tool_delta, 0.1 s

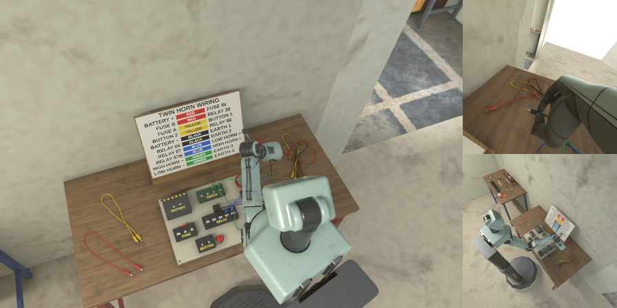R 210 1463 984, -6 95 31, 97 -2 24, 0, tips 23 42 128, 25 65 131, 8 54 77, -14 52 68. Base. Camera 1574, 2 83 56, 100 -3 0

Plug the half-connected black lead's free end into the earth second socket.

R494483460506488476500t501508496i501492495m500500499r500500500 B500500500
